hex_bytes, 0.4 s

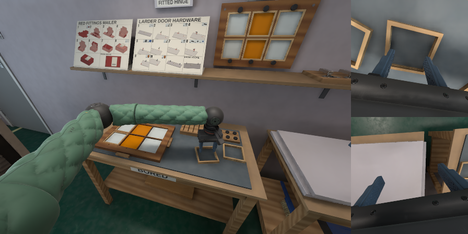R 596 281 277, 0 100 0, -99 0 10, 110. L 165 514 487, 0 100 0, -100 0 -4, 59. Base. Head 6 32. Camera 567, 0 54 84, 100 0 0

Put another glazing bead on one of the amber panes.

80080080080080080000081281091A80080080075B800800800800800
